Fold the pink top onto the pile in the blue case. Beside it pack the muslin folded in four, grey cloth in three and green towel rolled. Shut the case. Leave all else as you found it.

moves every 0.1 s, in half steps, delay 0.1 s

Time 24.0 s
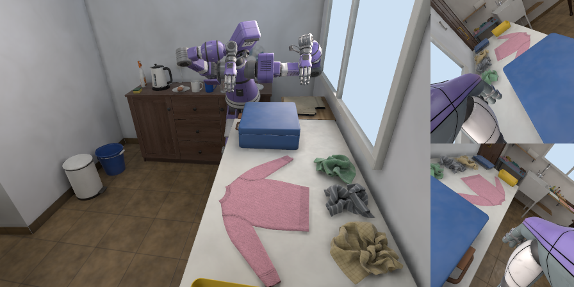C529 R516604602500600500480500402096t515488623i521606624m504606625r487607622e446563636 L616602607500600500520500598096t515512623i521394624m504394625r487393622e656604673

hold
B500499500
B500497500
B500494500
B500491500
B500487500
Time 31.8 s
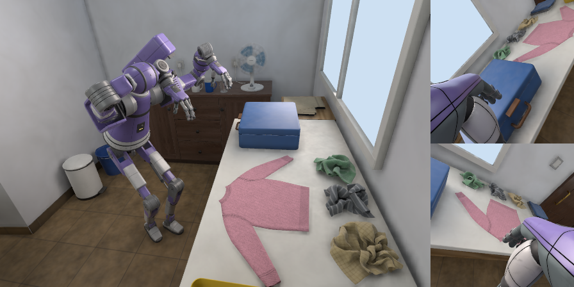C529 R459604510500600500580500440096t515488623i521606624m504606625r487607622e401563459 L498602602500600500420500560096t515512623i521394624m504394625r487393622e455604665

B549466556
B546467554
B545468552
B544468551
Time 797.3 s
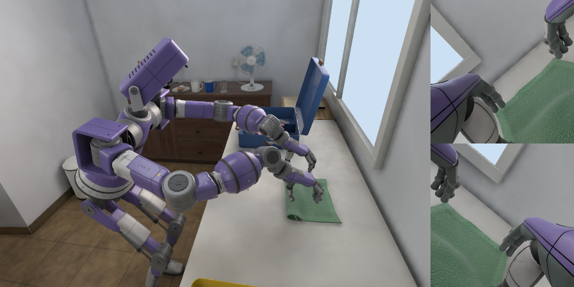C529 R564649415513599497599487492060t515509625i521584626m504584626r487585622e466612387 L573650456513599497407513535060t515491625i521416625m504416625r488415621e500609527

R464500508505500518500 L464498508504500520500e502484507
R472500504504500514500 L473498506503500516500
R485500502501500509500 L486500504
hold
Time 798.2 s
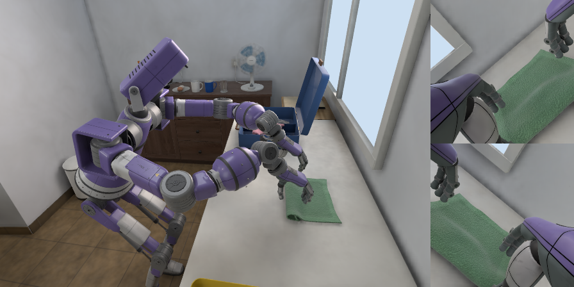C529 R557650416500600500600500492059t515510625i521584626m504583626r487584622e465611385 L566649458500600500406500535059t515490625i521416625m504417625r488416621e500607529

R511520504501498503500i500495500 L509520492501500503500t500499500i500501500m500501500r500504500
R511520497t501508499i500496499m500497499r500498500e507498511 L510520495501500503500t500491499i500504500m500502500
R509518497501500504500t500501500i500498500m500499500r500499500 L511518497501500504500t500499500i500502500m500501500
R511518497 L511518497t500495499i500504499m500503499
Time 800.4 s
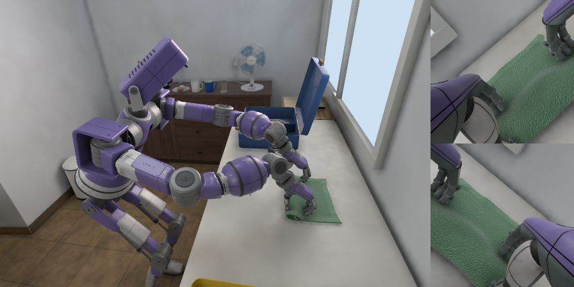C529 R562663416492600502599508493036t515521625i521572626m504572626r487573622e470614394 L570663456492600501406493534037t515479624i521428625m504427625r488427622e499612519

R504500499499500502500t502520495i500489497m500494498r500493500 L504500499t501488497i500507498m500503499r500505500
R506500500t503532488i499482494m500490496r500494500 L506500500501500503500t502474492i500514496m500506498r500504500
R506500500501500503500t503532487i499481494m500488497 L506500500t504467487i499519494m500509497r500504500
R507500498t502520491r500496500 L505500497501500503500t503475489m500509497r500503500
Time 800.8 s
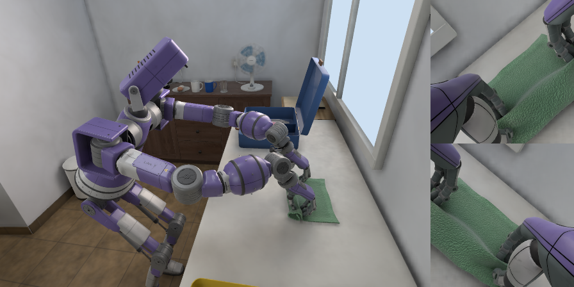C529 R562663416491600502599509493008t516540621i521560623m504564624r487564622e470613396 L571663456492600501406492534013t516464622i521438624m504434624r488434622e499612517

R505500497501500503500t502516493i500488496r500497500 L505500497501500503500t502482491i499514495m500507498r500504500
R504500499t501511496i500490498m500496499r500496500 L504500499501500504500t502487495i500512497m500504500r500504500
R503500499499500502500t500505499i500493499m500497500 L504500501t501492498i500510498m500503500r500504500
R502500501t500502500i500495499r500497500 Lt500496499i500508498m500502500r500503500
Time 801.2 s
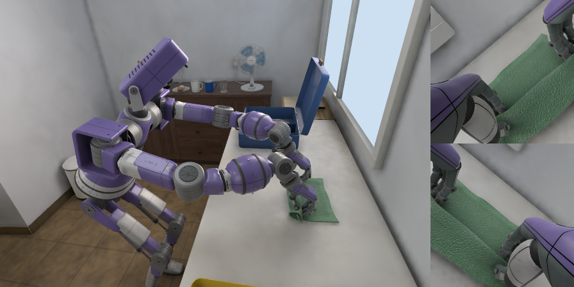C529 R564663416490599503599511493006t516540621i520560624m504561624r487560622e472613398 L572664456489599502407489534005t516459621i520439624m504438624r488440622e499611514

Rt500501500i500496499m500498500r500497500 Lt500498500i500506499m500502500r500503500
Rt499499500i500497499 Lt500500501i500505499r500503500
Rt499498501i500498500m500499501 Lt500502501i500503499m500501500
Rt499498501i500499500 Lt499502501i500503499
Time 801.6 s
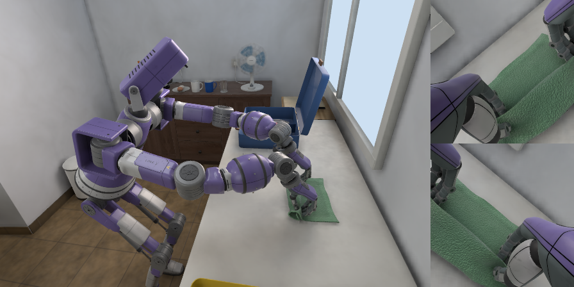C529 R564663416489599502599511493009t516536623i520560625m504560625r487556622e472612399 L573663456489599502407489534008t516462623i521440625m504439625r488444622e499611514

Rt499498501m501500500 Lt499502501i500502500r500501500
Rr500499500 Lt499502500i500501500
Lt500501500
hold
R500498500t499499500 L500496500499500497500t500501501m500500501
R500490500501500498500 L500488500
R500480500499502496500 L500480500499502496500t499501500
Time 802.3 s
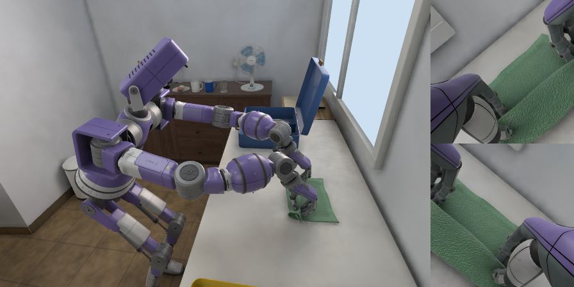C529 R564663416489599502599511493011t515534624i520559625m505560625r487555622e472612398 L573663456490599502406490534010t516465624i521441625m504439625r488444622e499611515

R498472499498502493500 L500472500498502493500m500501500r500501500
R498470499499500491500 L497468501499502491500
R496468499499500491500 L495468503499500491500
R494468500499500491500 L493468502497500489500
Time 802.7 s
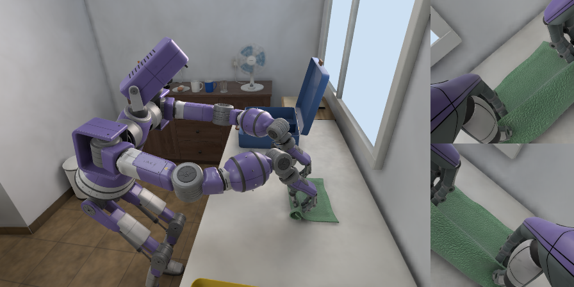C529 R564657415495600501600505492012t515533624i520559625m505560625r487555622e470611394 L572657456495600501407495535011t515466624i521441625m504440625r488445622e500609519

R491468501497500489500 L491468501497500489500
R491472503497500491500 L491472503499500491500
R491478501498500493500e490490478 L492478504498500493500e502488521
R494484500499500496500 L495486503
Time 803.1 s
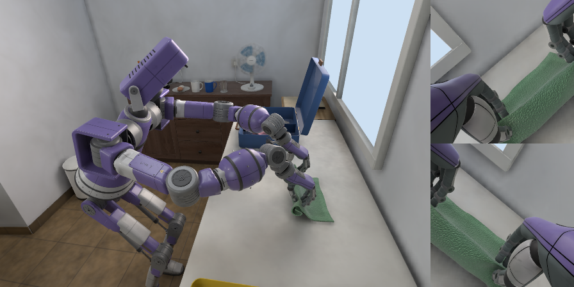C529 R562651416502600499600498492012t515533624i520559625m505560625r487555622e467610389 L571651456502600500406502535011t515466624i521441625m504440625r488445622e500608525

L497492501
hold
Rt500497501i501504501m499503501r500507500 Lt500503501i500497501m500498500r500493500
Rt500496501i501505501m499504501r500508499 Lt500505501i500495501m500496500r500492499
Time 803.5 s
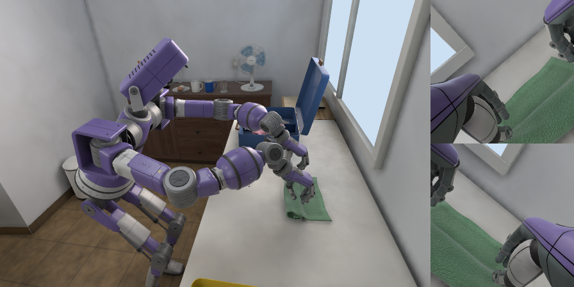C529 R562650416503600499600497492012t515533624i521559625m505560625r487556622e467609388 L571649457503600499406504535011t515466624i521441625m504440625r488445622e500607526

Rr500508500 Lr500491500
Ri500502500m500502500
Rr500502500
hold
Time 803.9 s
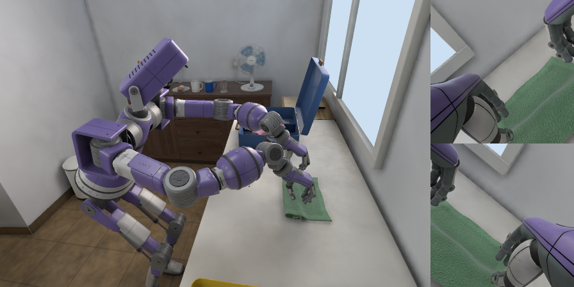C529 R562650416503600499600497492019t515530625i521564626m504564626r487564622e467610388 L571649456503600499406504535019t515471625i521436626m504436625r488436622e500607526

R500502492501496496500
R500502485502492494500
R500502487501494496500
hold
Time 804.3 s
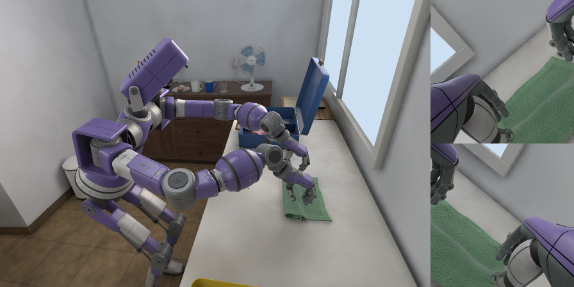C529 R562650414505600500600495495020t515530625i521564625m504564626r487565621e466610386 L570650456503600499406504535020t515471625i521436626m504436625r488435622e500607526

hold
R500502492501494496500t500496500i500504500m500504500r500504500 Lt500504500i500496500m500496500r500497500
R502502482502490492500t500490500i500509500m500509500r500509500 L498500499t500509500i500491500m500491500r500491500
R500504473502486488500t500486500i500514500m500514500r500514500 Lt500514500i500486500m500486500r500489500
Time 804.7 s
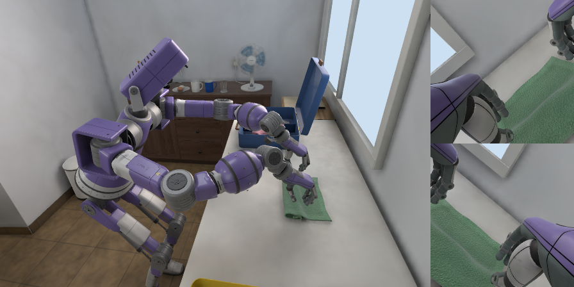C529 R562650413506600501600494497022t515529625i521565625m504565626r487566621e465611385 L571650457503600499406504535022t515472625i521435626m504435625r488434622e500607526

R501504471502482486500 L497500501r500489500
R501506469503480484500 L497500501
R501506469505480485500 L497500501
R501506469505480485500 L496500499
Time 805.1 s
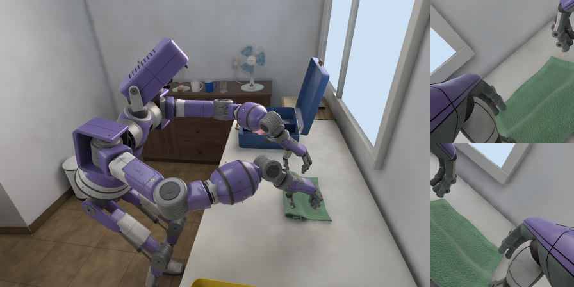C529 R563651407516599504598484509049t515515625i521579625m504579626r487579621e460614380 L570649457503600499406504535048t515485625i521421626m504421625r487421622e500607526

R502506467504480487500
R502506467502480486500 L497500501
R503506470503480484500 L497500501
R502506467503480484500 L497500501
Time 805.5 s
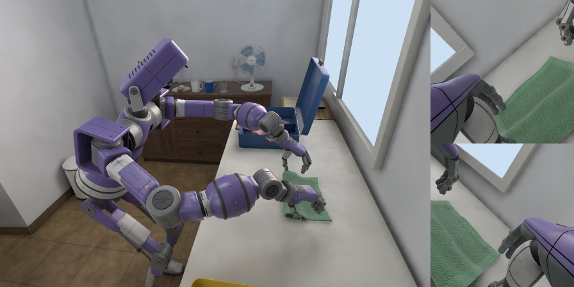C529 R563652400526596510593472524049t515515625i521579625m504579626r487580621e455618375 L569649457503600499406504535049t515485625i521421626m504421625r487420622e500607527

R502506467503480484500
R502506467503480484500 L497500501
R503506470502482486500
R504504474502484488500 L497500501
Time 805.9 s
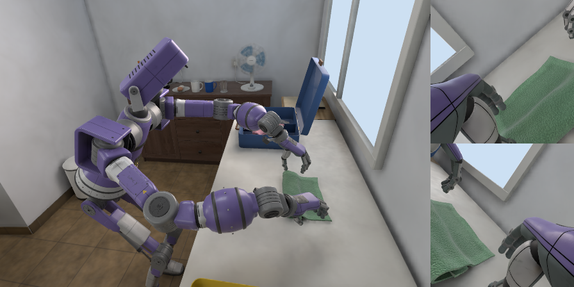C529 R564653394535592517585461536050t515515625i521579625m504579626r487580621e454622376 L569649457503600499406504535049t515485625i521421626m504421625r487420622e500607527

R502504480501488490500
hold
R499502497501498498500
R500500500
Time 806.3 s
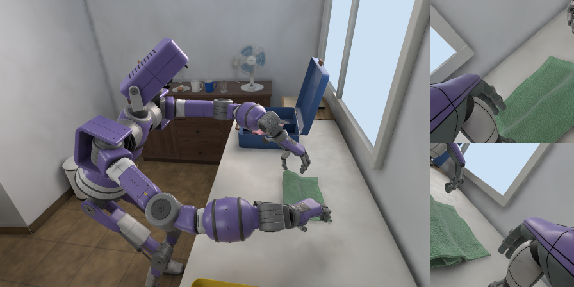C529 R565654390539590520580456542050t515515625i521579625m504579626r487580621e455623377 L569649457503600499406504535049t515485625i521421626m504421625r487420622e500607527

hold
R499498502499500502500t500498500i500501500m500501500r500501500 Lt500501500i500499500m500499500r500499500
R496498511498504506500t500493500i500507500m500507500r500507500 L498502499t500507500i500493500m500493500r500493500
R493494523497510510500t500488500i500512500m500512500r500512500 L496502501t500512500i500488500m500488500r500488500
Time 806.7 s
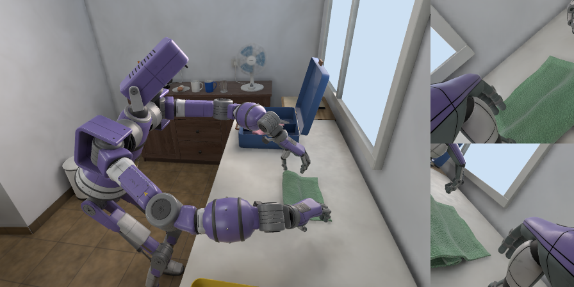C529 R565653391538590520580457542051t515514625i521580625m504580626r487580621e455622377 L569649457503600499406503535051t515486625i521420626m504420625r487420622e500607527

R491490535498516512500t500489500i500511500m500511500r500511500 L493502502499498502500t500511500i500489500m500489500r500489500
R490490539497518516500r500506500e493472481 L491502503
R491492541497520518500 L491504501501498503500
R492494539497520518500 L493506502
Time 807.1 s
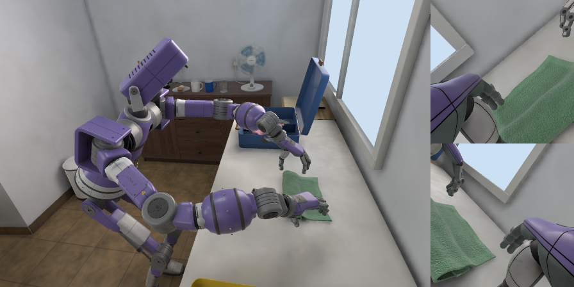C529 R563652397532593515587464534075t514502625i521592626m504592626r487592622e453620374 L567650457503600498406503534074t514497625i521408626m504408625r487408622e500608528

R491494541497520516500 L496506501502498501500
R492496539497520516500 L497506501
R493498537497520518500 L497506501499498502500
R496500534497520518500 L497506501
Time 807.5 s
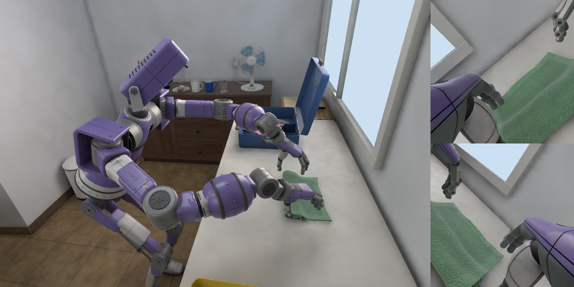C529 R560651406521597508595477520076t514501625i521592626m504592626r487592622e456614375 L566651458502600500406502533075t514498625i521408626m504408625r487407622e500608529

R496502534497520518500 L499506502
R496504534495520515500 L500506500
R496508534495520515500 L500508500
R497512530495520515500 L500510500
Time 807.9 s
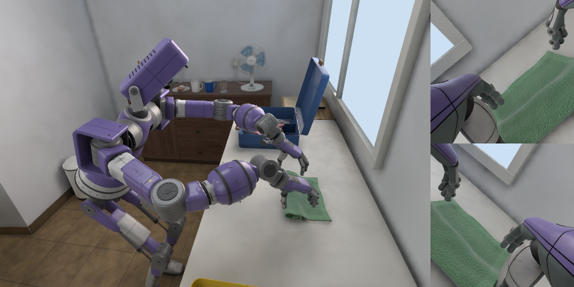C529 R559652412512599503599488508076t514501625i521592626m504592626r487593622e460612379 L566652458501600499405501532075t514498625i521408626m504408625r487407622e500609529

R499510523498516514500 L500510500
R500508519498512512500
L501504498
R501502504
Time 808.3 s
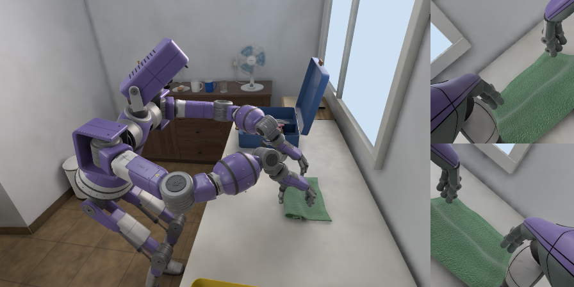C529 R558654417501600500600499496076t514501625i521592626m504592626r487593622e466611386 L566654458501600499405501532075t514498625i521408626m504408625r487407622e500610529

hold
hold
R500510500500502500500 L499508502
R500520500 L499516502502498501500
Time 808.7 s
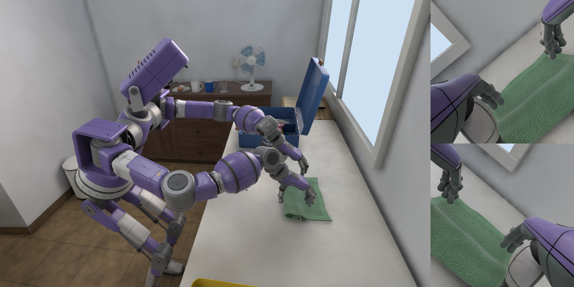C529 R558654417501600500600499496076t514501625i521592626m504592626r487593622e465612386 L566654458501600499405501533075t514498625i521408626m504408625r487407622e500610529

R500526500 L499522502
R500524500 L500522500
R500524500 L500524500
R500522500499500502500 L500522500
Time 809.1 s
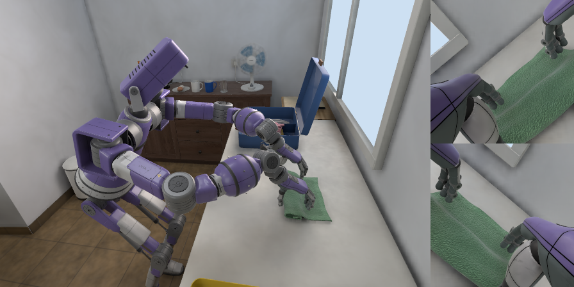C529 R558659417501600500600499495076t514501625i521592626m504592626r487593622e465614386 L566659458501600500405501532075t514498625i521408626m504408625r487407622e499612528

R498522499e499502502 L500524500
R500520500 L500522500
R500512500 L500512500
L500504500
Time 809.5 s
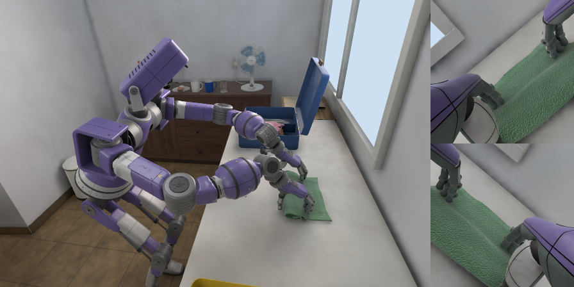C529 R558663417500600499600500495076t514501625i521592626m504592626r487593622e465615387 L566663458501600500405501532075t514498625i521408626m504408625r487407622e499614528

hold
R500500500
Ri500498500m500498500r500497500 Lt501499500m500503500r500502500
R503500499t501506500i500492500m500492500r500492500 L503502499499502502500t501493500i500506500m500508500r500508500
R506500500503498499500t501509500i500489500m500488500r500488500 L506502500t500490500i500509500m500512500r500511500
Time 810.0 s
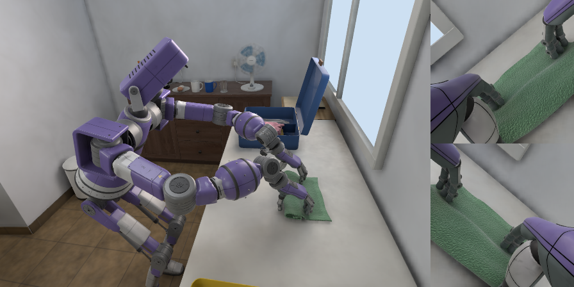C529 R558664417500600499600500495072t515503625i521589626m504589626r487589622e465615387 L566664458500600500405500532071t515496625i521410626m504411625r487410622e499614528

R506500500t500509500i500489500m500489500r500494500 L507502498t500490500i500509500m500510500r500511500
R506500500500500500500t500509500i500495500m500495500r500495500 L505500497t500497500i500508500m500505500r500505500
R506498500499500502500t500504500i500497500m500498500r500494500 L504498499499500502500t500497500i500503500m500502500r500503500
R506498500501500503500t501518497i499488498m500493498r500492500 L504498499501500504500t500497500i500503500
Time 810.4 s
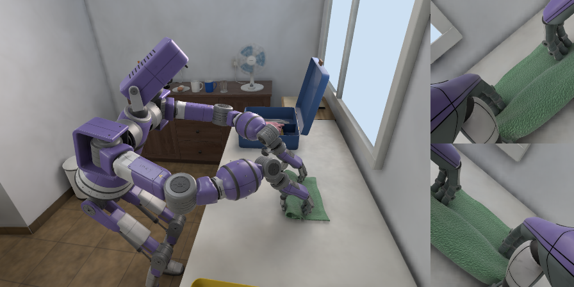C529 R560664417500600500600500496051t515513625i521579626m504580626r487579622e466615388 L567664458499600500405500533053t515488625i521420626m504421626r487420622e499614526

R505500497501500503500t502531492i499480496m500488497r500493500 L506500500
R505500497501500504500i499482497m500487498r500492500 L507500498501500503500t500489499i500508499m500505499r500505500
R504500499t500510498i500491499m500491500r500491500 L507498498501500504500t501478496i500515497m500509498r500507500
R504498499501500504500t499497502m500494500r500490500 L504498499501500504500t501479495i500514497m500509498r500508500
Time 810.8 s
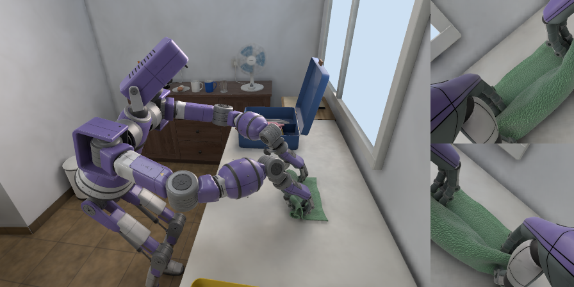C529 R561664417497600501600503496011t517538620i520562623m504566624r487569622e467614390 L568664457497600501406497533034t515476624i521428625m504426625r487425622e499613524

R505500497501500504500t499494503i500498501m500496501r500492500 L504498499501500504500t501490498i500508499m500507500r500508500
R505498497501500504500t499494503i500499501r500494500 L504500499t500501501m500504501r500508500
R504500499t499495502r500496500 L504500499501500503500t499505502i500501501m500503501r500506500
Rm500498500r500496500 Lt499505501m500503500r500505500
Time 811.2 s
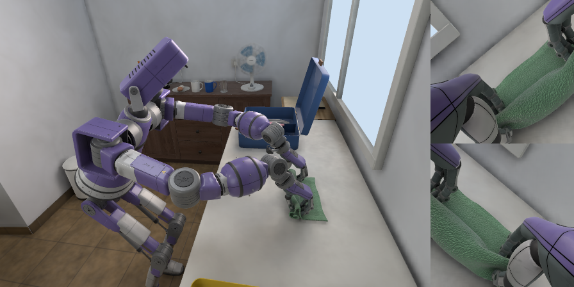C529 R561663417495600502600505496016t516531623i520561624m504562625r487560622e469613392 L569663457494600501406494533020t516469623i521435624m504433625r487435622e499613522

Rr500496500 Lt500503501r500504500
Rt500499500 Lt500502501
Rt500498501 Lt500502501
Ri501500501m500500501 Lr500502500
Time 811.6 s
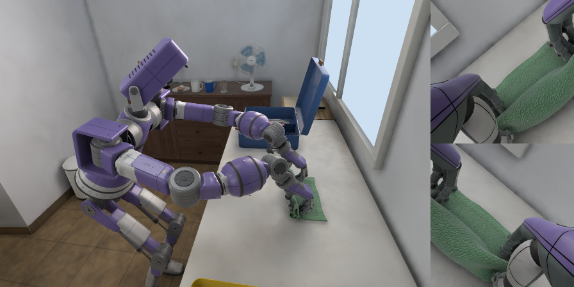C529 R562663417495600502600505496017t515529624i520561624m504561624r487556622e469613392 L569663457494600501406494533023t515473624i521435625m504435625r487439622e499613521

hold
Rm500499500r500499500 Lt500501500
Rt500501500i500499500m500498500r500498500
R500500500499500502500t500499500i500501500m500501500r500501500 Lt500502500i500498501m500499501r500498500
R503500499499500504500t500493500i500510501m500510501r500513501 L503500499499498502500t500507500i500491501m500492501r500490500
R504498499499502504500t500486500i500518500m500518500r500519500 L505500497t500512501i500486501m500486501r500482500
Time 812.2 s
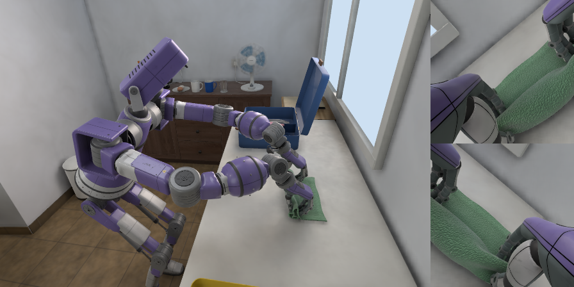C529 R562663416493600501600507496023t515526624i521564626m504563626r487559622e469613393 L569663457493600501406493532029t515477624i521432625m504432625r487437622e499613521

R504500499t500486500i500518500r500521499 L505498497t500511500i500486500m500486500r500486500
R504500499500500500500m500512500 L504500499r500489499
R504500499m500506500r500508500 L504500499t500503500r500494499
R506500500t500499500r500504500 L504500499
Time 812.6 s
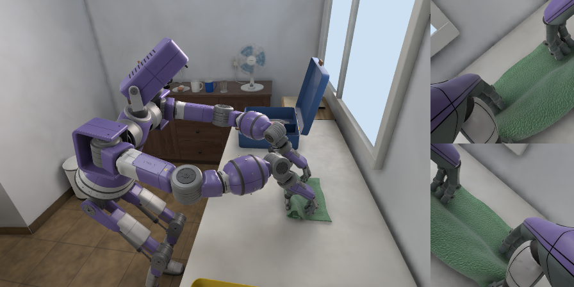C529 R563663416493600501600507495054t515512625i521581626m504581626r487580622e470613395 L570663457493600501405493532054t515487624i521419626m504419625r487420621e499612520

R506500500 L505500497r500498500
R505500497501500498500 L507500498
R505500497 L507500498501500498500
R504502499 L504500499
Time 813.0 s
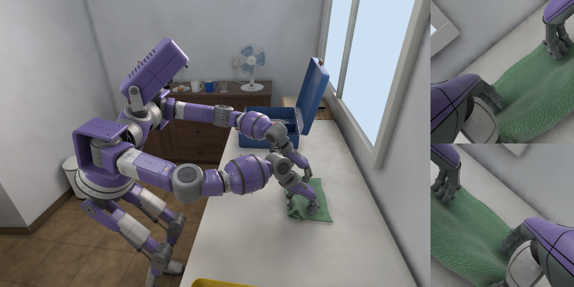C529 R564663416493600501600507495055t515512625i521581626m504581625r487582622e470613395 L571663456493600501405493532054t515488625i521418625m504419625r487418621e499612518

R506502502 L504502499
R506500500 L506502500
R505500497
L504500499
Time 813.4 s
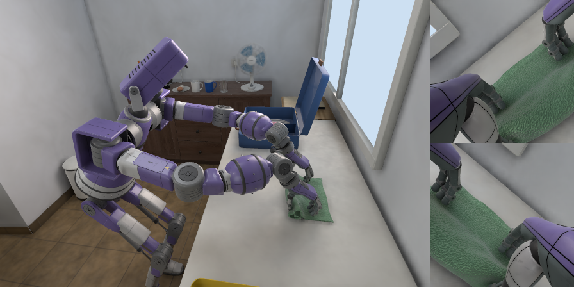C529 R565663416493600501600507495055t515512625i521581626m504581625r487582622e471612397 L572664456494600501405494532055t515488625i521418625m504419625r487418621e499612517

hold
hold
R503500499 Lm500499500
R504502499499500497500t500494500i500506500m500506500r500505500 L500500500499500497500t500506500i500494500m500493500r500494500
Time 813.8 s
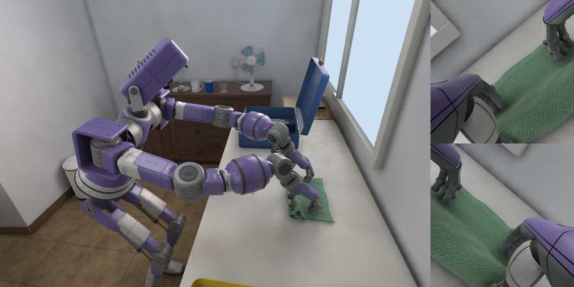C529 R565663416493600501600507495055t515512625i521581626m504581625r487582622e471612397 L573663456494600501405494532055t515488625i521418625m504418625r487418621e499612517

R506500500t500493500i500507500m500507500r500507500 L503500499499502497500t500507500i500493500r500493500
R506502500 L506500500
R507500498 L507500498
R504500499 L505500497
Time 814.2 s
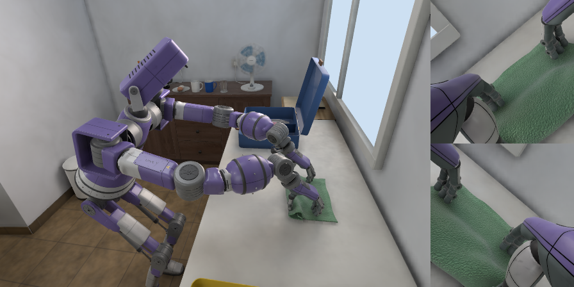C529 R566664415495600501600505495068t515505625i521588626m504588625r487589622e472612398 L574663456495600501406495533068t515495625i521412626m504412625r487411621e499612516

R504500499 L505500497
hold
hold
hold
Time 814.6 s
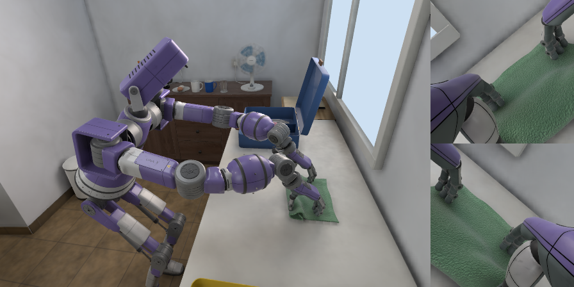C529 R567664415495600501600505495068t515505625i521588626m504588625r487589622e472612399 L574663456495600501406495533068t515495625i521412626m504412625r487411621e499612515

R501500498501500498500 L500500500501498498500
R501500498501500496500 L500500500499498497500
R500502500499500496500 L501502503499500497500
L499502502499500497500
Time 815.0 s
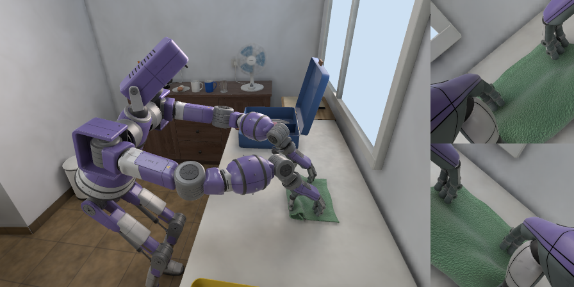C529 R567664415497600501600503495068t515505625i521588626m504588625r487589622e472613398 L575663456496600500405496532068t515495625i521411626m504412625r487411621e499612516

R492502504 L491502501
R482502503 L482502503
R478502504 L479502506e502498528
R478500504 L477500505
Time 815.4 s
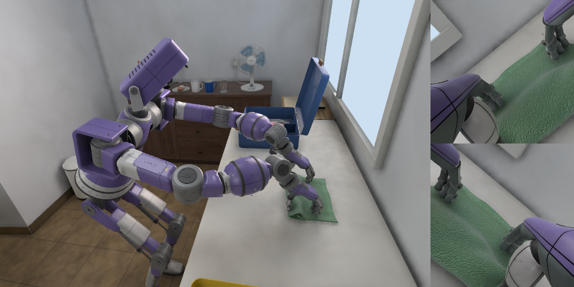C529 R564664416497600500600503495069t515505625i521588626m504588625r487589622e470614394 L572664456497600500405497532068t515495625i521411625m504412625r487411621e499613520

R477500505 L477500505
R477500505 L478500504
R478500504 L480500504
R478500504e488498479 L478500504
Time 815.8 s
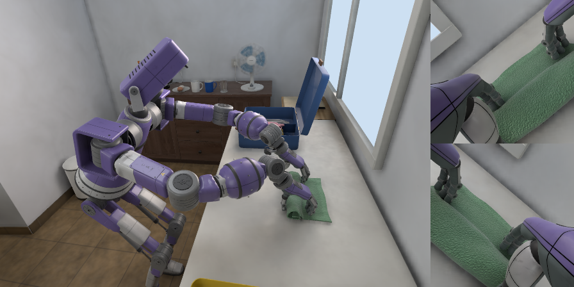C529 R560664417497600500600503495069t515505625i521588626m504588625r487589622e467615390 L568664457497600500405498532068t515495625i521411625m504411625r487411621e499613524

R479500506e486494479 L477502505
R479500506e487498481 L478500504
R479502506 L479500506
R478500504 L477500505
